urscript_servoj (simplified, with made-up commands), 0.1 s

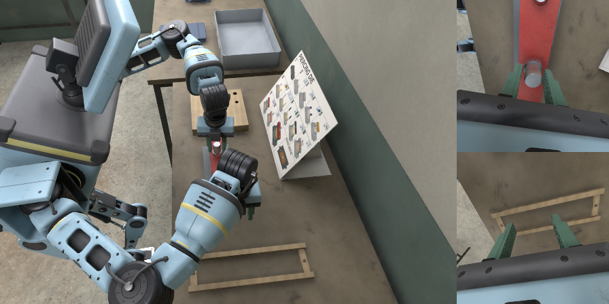R joints 124 50 -80 101 96 -103 -38, 510 -269 1003, 0 0 -100, 100 0 0, 60. L joints 136 14 -100 93 107 -84 160, 481 10 975, 0 0 -100, 99 -13 0, 34. Torso joints 382. Base. Camera 446 -709 1757, 7 66 -75, 99 -11 -1
right: servoj([2.1601, 0.8710, -1.3938, 1.7685, 1.6746, -1.7955, -0.6561])
right: rq_move(116)
left: servoj([2.3806, 0.2392, -1.7416, 1.6292, 1.8642, -1.4620, 2.7844])
left: rq_move(176)
set_torso([0.382])
set_base([0.000, 0.000, 0.0000])

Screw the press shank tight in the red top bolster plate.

left: servoj([2.3839, 0.2403, -1.7424, 1.6284, 1.8662, -1.4627, 2.8274])
